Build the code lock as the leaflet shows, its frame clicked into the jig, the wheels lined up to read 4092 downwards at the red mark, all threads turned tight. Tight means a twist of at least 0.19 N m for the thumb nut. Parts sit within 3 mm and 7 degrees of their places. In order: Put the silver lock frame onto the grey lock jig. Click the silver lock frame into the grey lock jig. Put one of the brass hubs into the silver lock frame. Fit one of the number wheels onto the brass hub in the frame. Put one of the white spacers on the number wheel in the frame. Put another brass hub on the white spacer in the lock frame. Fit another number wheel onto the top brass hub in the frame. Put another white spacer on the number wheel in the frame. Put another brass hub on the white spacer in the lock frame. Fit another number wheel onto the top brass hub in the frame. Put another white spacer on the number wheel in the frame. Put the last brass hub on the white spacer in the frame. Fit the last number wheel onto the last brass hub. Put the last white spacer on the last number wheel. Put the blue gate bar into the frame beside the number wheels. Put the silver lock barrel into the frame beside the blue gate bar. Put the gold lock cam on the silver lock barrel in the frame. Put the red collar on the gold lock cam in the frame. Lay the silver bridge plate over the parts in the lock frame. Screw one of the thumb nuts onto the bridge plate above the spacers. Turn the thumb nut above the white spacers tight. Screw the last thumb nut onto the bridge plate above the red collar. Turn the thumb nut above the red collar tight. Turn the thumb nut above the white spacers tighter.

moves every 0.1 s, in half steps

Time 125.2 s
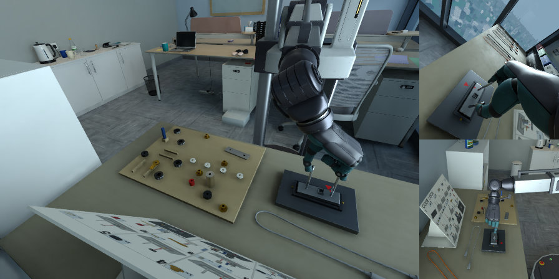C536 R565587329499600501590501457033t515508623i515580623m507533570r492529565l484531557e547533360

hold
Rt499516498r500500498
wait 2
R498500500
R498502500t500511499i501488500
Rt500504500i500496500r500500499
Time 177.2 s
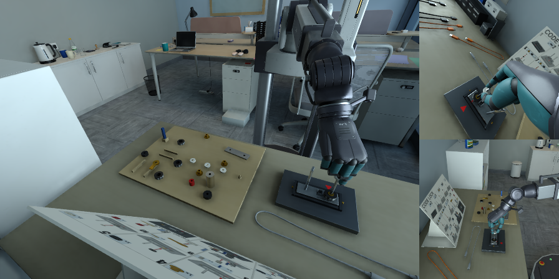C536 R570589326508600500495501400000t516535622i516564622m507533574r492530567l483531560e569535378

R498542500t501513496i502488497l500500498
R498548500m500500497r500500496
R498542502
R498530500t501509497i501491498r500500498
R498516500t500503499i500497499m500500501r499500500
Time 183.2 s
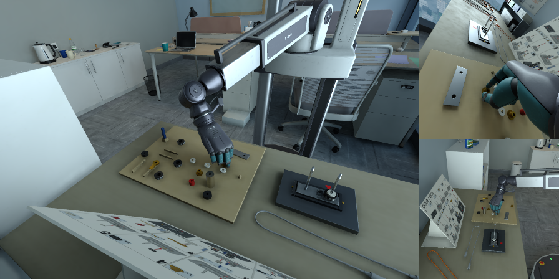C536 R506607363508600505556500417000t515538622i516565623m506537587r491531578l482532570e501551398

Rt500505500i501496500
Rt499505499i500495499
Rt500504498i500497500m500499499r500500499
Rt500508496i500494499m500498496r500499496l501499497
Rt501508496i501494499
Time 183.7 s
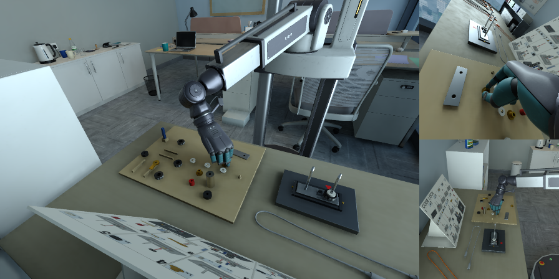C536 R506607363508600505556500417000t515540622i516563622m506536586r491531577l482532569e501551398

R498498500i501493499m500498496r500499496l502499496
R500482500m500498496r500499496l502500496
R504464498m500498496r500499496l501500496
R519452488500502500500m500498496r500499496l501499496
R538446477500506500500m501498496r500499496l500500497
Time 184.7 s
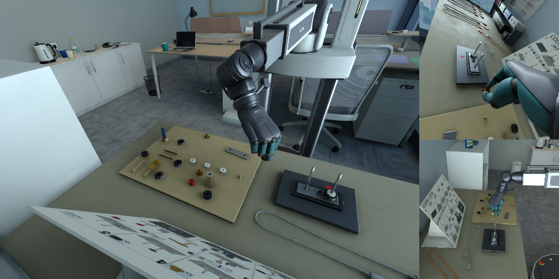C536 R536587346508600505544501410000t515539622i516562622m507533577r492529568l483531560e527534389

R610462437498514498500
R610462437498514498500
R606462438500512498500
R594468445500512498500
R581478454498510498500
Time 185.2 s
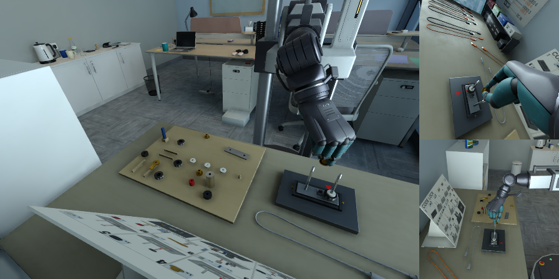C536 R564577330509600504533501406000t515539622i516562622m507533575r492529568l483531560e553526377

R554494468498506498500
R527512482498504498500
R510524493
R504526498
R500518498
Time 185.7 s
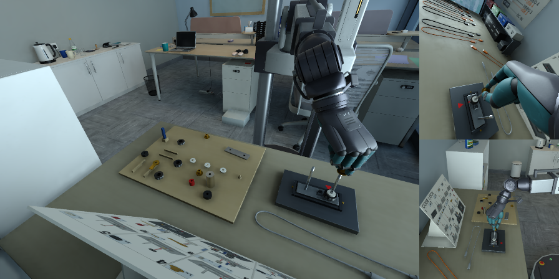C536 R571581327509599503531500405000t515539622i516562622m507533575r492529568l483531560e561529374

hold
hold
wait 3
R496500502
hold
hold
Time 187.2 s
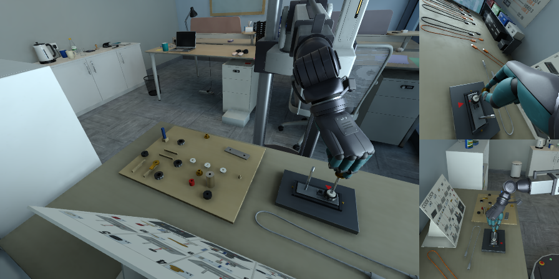C536 R570583326510599503531500405000t515539622i516562622m507533575r492529568l483531560e560531374

R498512500
R498510500
R498508500
R498506500
hold
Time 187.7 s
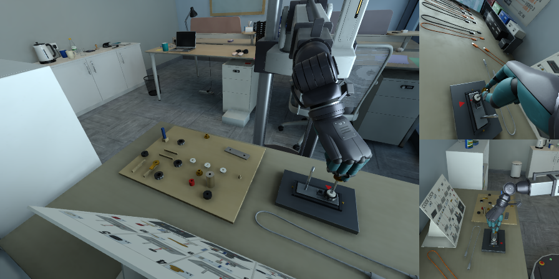C536 R570586327510599503531500405000t515539622i516562622m507533575r492529568l483531560e560533374

hold
hold
R498514500t501511496i501490498m500500498l501500500
R498530500t501513495i501489497m500500497r500500497l501500499
R498542498i502489497m500500496r500500496l500500498
R498548500
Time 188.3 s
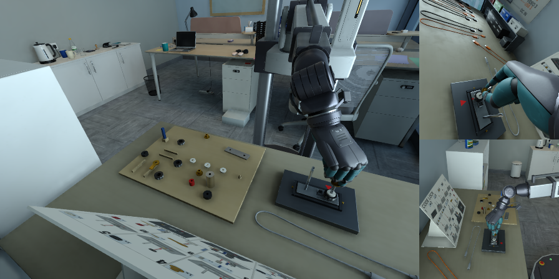C536 R570592327510599503531500405000t515540622i516562622m507533573r492529566l483531558e560538374

R498542500m500499498r500500497
R498532500t501509497i501492498
R498516500t501503499i500497499m500500501r499500500
Rt500499500i499500500r500500501
Ri500501500
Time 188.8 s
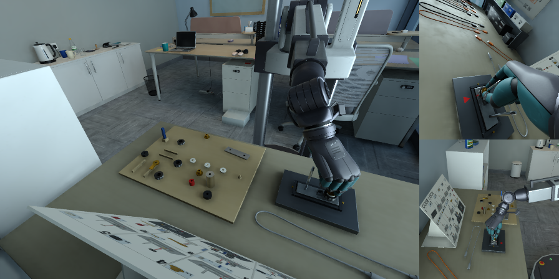C536 R570599327510599503531500405000t515539622i516563622m507533572r492529565l483531557e560544374

Rt500499500
Rt500499500i500501500
Rt500497500i500503500
hold
Rt501496500i500503500m500500503r500500503l500500502
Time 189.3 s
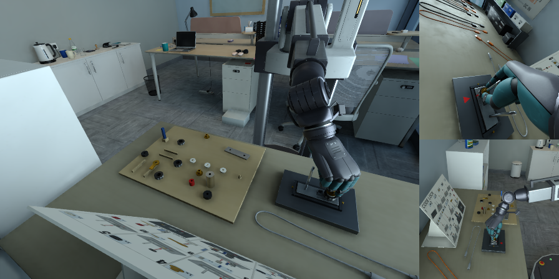C536 R570599327510599503531500405000t514536622i516566622m507533572r492529566l483531557e560543374

Rt501494500i500503501m500501503r499501505l500500508
Rt500493500i499503501m500500507r499501505l500500505
Rt500495500i499501500m500501505r500501504l500501509
Rr500501503l500501506
Ri500498500m499501506r500501503l500501506
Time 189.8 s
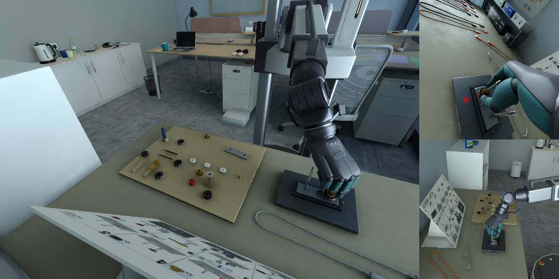C536 R570599327510599503531500405007t515529622i515568623m507534579r492530573l482531566e560543374

Rm499501506r499501503
R498498500r499501503
R498482500i500499500m500501503r500501503l500501502
R498462498m500501502l500501502
R498438498m500502502
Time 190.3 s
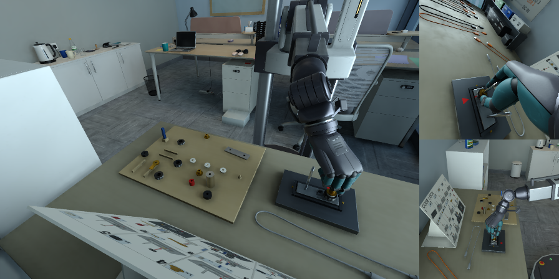C536 R570594327509600503531500405007t515529622i515567623m506535585r492532578l482532570e560540374

R496424500t500498500i500501500
R482432503500504500500t500495500i500505500m500501501
R461450509502508500500t500494500
R421482516502512500500
R387508523500518500500t500498500
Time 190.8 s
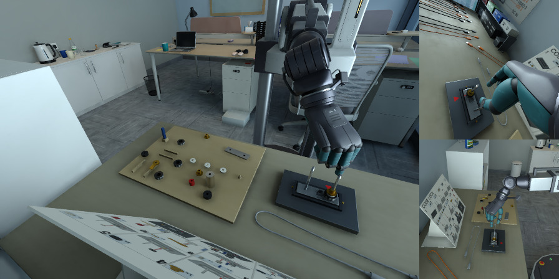C536 R561580328509600503526501403015t515524622i515571623m506537587r492532578l482532570e554528376

R372522528500522500500
R370522528500522502500
R370522526500522502500
R370522528500522502500
R370522528500522502500
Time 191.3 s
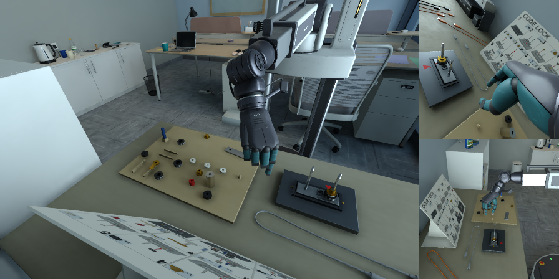C536 R526586336510599501505500400016t515523622i515571623m506537587r492532578l482532570e529533384

R370522528500522502500
R368522528500522502500
R370522526502522502500
R372522526502522502500
R370522528500522502500
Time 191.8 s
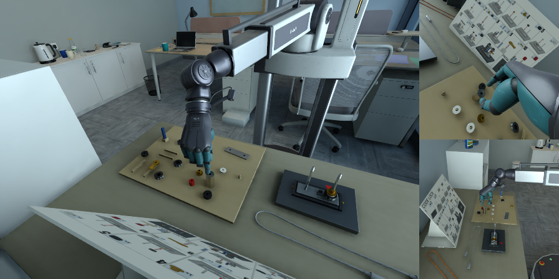C536 R495591343510599499487501401016t515523622i515571623m506537587r492532578l482532570e504537390

R370522528500524502500
R372522528500524502500
R382520525500520502500
R399518520500516502500
R435524513500512502500
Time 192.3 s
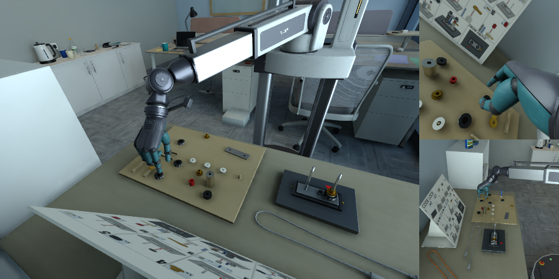C536 R461596350510600497468501405016t515523622i515571623m506537587r492532578l482532570e479542395

R472528504
R492520501
hold
hold
hold
hold
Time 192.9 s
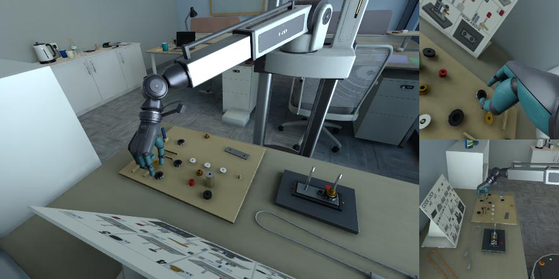C536 R455601352509600497464500407016t515523622i515571623m506537587r492532578l482532570e476546396

hold
R502500498
hold
hold
hold
R498514500
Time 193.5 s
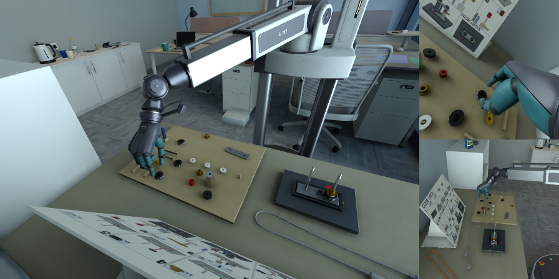C536 R455601351509600497464500407016t515523622i515571623m506537587r492532578l482532570e477546395

R496528500t500503500i500494500
R496532500t500506500i500491499
R498530500
R500518500t500505500i501494499
Rt500501500i500499500
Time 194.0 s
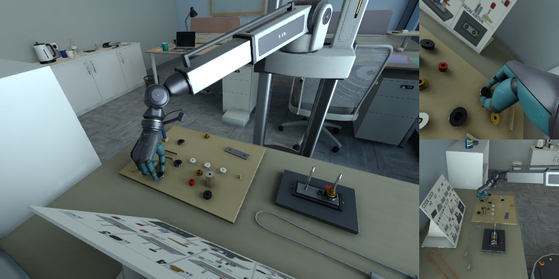C536 R455607352509600497464500407009t515527622i515565623m506537587r492532578l482532570e476552395

Rt501506498i501494499m500499498r500499497l501500499
Rt501506498i501493499m500498496r500499496l501499496
Rm500498496
Rm500498496r500499496l501499496
Rm500498496r500499496l501499496
Rm500498496r500499496
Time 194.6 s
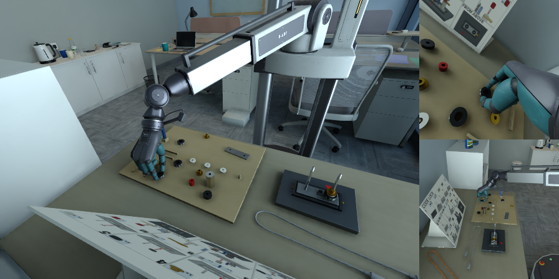C536 R455608352509600497464500407007t515527622i516564622m506534582r492531574l482531566e476552395

Rm500499496r500499496l501500497
Rm500499497r500499496
R500498500
R500484500m500500497r500500497
R504466498
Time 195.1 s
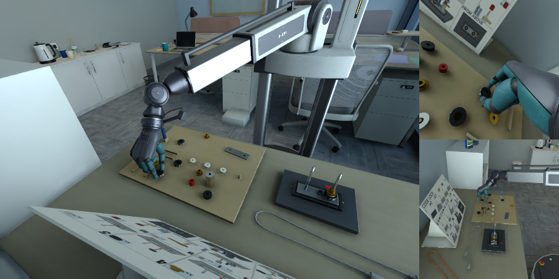C536 R455606352509600497464500407006t515527622i516564622m506532577r492529569l483531562e476550396

R522454494500496500500
R545450488500492500500
R581458480500484500500
R612470473502478500500
R624474470502476500500
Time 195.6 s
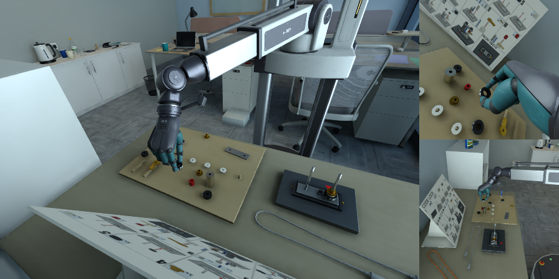C536 R475594347508600499477501403007t515527622i516563622m506533576r492529569l483531561e489540393

R626474468500474498500
R626476468500474498500
R626476468500476498500
R626476468500476498500
R626476468500474496500
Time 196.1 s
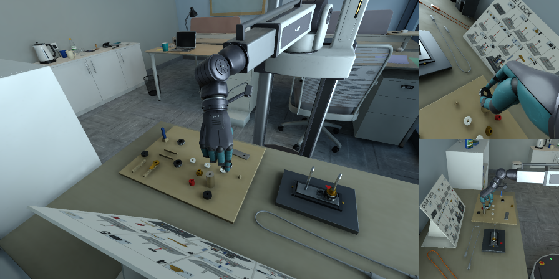C536 R507588340508600501497501400007t515527622i516563622m506533576r492529569l483531561e515534387

R626476470500474496500
R626474468500476498500
R626474468500476498500
R626476468500474498500
R626476468500474498500
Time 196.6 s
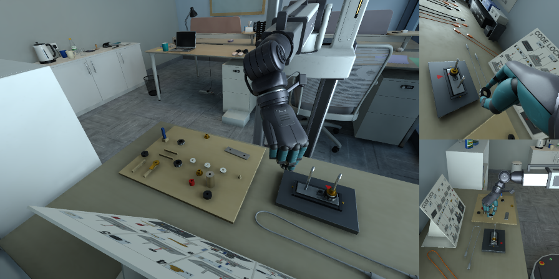C536 R545580331508600503524501403007t515527622i516563622m506533576r492529569l483531561e539528379

R624476470500476498500
R610480473500478498500
R592488477500480498500
R561502483500488496500
R531516490500494496500
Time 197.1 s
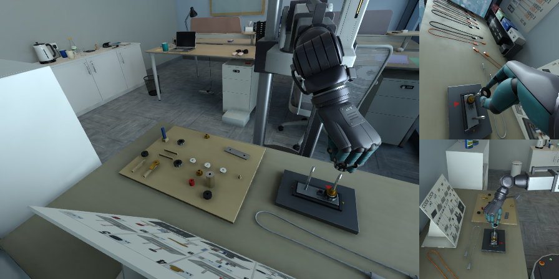C536 R570577325508600505539501408007t515527622i516563622m506533576r492529569l483531561e558525371

R512526495
R504526498
R500518500
R498506500
hold
hold
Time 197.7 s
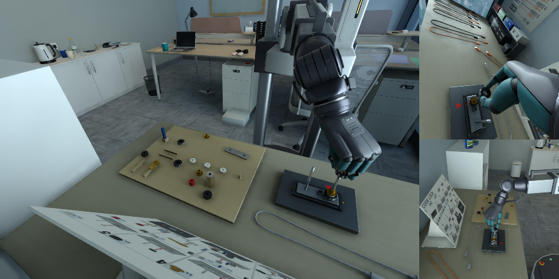C536 R571582325509599505540501408007t515527622i516563622m506533576r492529569l483531561e559529370

hold
hold
R496500500
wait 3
R498510500502498500500
R496524500502496500500
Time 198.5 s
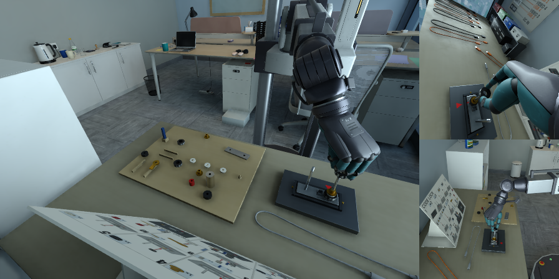C536 R571583325509599505540501408007t515527622i516563622m506533576r492529569l483531561e559530370

R496542500
R498552500
R498550500
R498540500
R498522500
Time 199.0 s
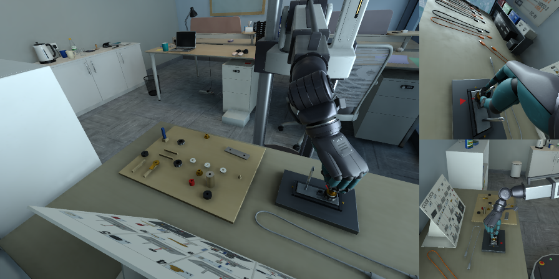C536 R570594325509599506541502409007t515526622i516563622m506533576r492529569l483531561e558540369

R498508500
R498504500
hold
hold
hold
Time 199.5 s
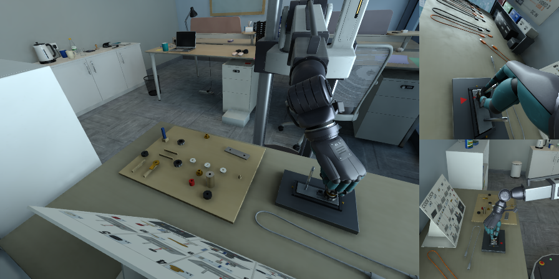C536 R570596325509599506541501409007t515526622i516563622m506533576r492529569l483531561e558541369

R498508500t501512497i501491498m500500499r500500497l501500500
R498514500t501510497i501492498l501500499
R498510500500502500500t500503499i500497499r500500499l500500499
Rt500499500i501500500m500500501r500500501l500500501
Rt500498500i500501500
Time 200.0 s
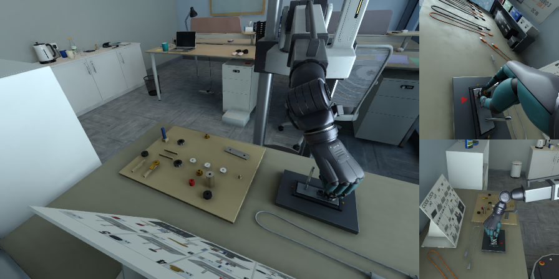C536 R570598325509599506540502409007t515526622i516564622m506533575r492529568l483531560e558543370

hold
Rt500499500i499501500
Rt500497500i499503500
Rt500494500i499508501m500501503r499500502l500500502
Ri500508501r499500503l499501504
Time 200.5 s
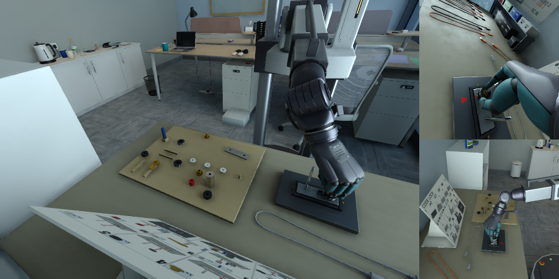C536 R570598325509599506540502409013t515523622i515568623m506533577r492529570l483531561e558543370

Rt500497500m500501503r499502505l500501505
Rt500501500m500501503r500502505l500501505
Rm500501503r500501503l500501503
Rt500501500m500501503r500501503l500501502
Rm500501503l500501502
Rm500501503r500500502l500500504
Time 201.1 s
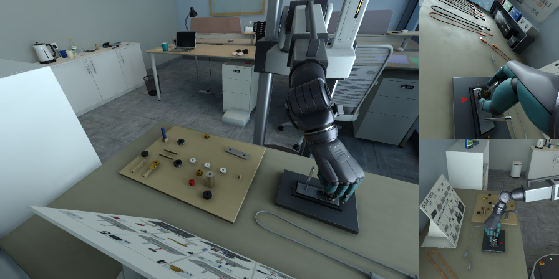C536 R570598325509599506540502409019t515521622i515574623m506535583r492532577l482532569e558543370

Rm500501503
Rm500501504l500500501
Rl500500501
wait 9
R498482500
R498460500
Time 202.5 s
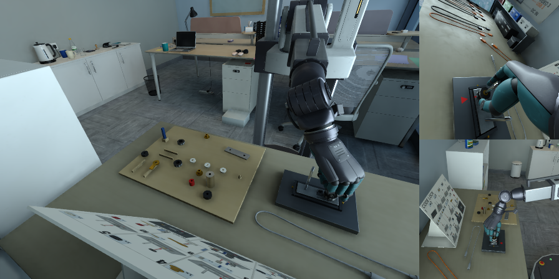C536 R570597325509599506540502409019t515521622i515574623m506536587r492531578l481532571e558542370

R498438500
R496426500t500502500i500495500
R482434505t500505500
R463456515t500504499i500492499m500500499r500500499l501500499
R428490530500502500500t500501500i500499500m499500500l501500500
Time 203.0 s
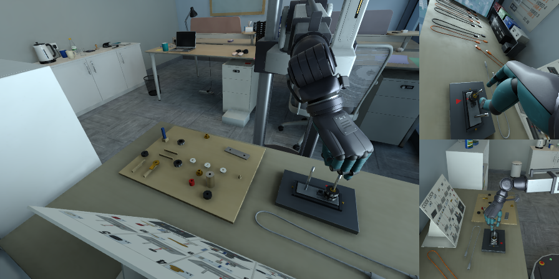C536 R567581327509599505540501408013t515524622i515568623m506536587r492531578l482532571e555528371

R397518544500504500500
R383532549500504500500t500501500
R381532549500504500500t500502500
R382534551500506502500m501500500
R382532551
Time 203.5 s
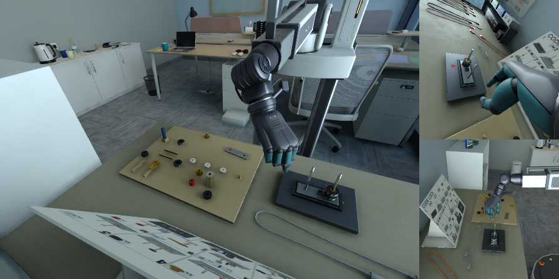C536 R540587338509599504537501407012t515525622i515569623m506536587r492531578l482532570e531534383

R382532551500504502500
R383532549500504502500
R393530544500504502500
R409528539502504502500
R442530525
